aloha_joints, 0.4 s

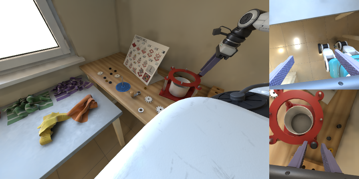R joints 57 131 -67 85 121 -81 -55, 163 -694 170, 22 3 -98, 21 -98 1, 42. L joints 3 126 39 123 -37 99 -131, 257 270 309, 0 0 -100, 0 -100 0, 128. Torso joints 391. Base. Head -46 43. Camera 128 -60 465, 51 -52 -68, -72 -70 0
[0.048, 2.191, 0.687, 2.143, -0.649, 1.721, -2.279, 1.00, 1.000, 2.281, -1.177, 1.484, 2.105, -1.406, -0.953, 0.33, 0.391, 0.000, 0.000, 0.000, -0.798, 0.750]

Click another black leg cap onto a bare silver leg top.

[0.046, 2.195, 0.689, 2.141, -0.648, 1.720, -2.279, 1.00, 0.790, 2.275, -1.014, 1.393, 2.132, -1.431, -0.580, 0.33, 0.390, 0.000, 0.000, 0.000, -0.797, 0.750]
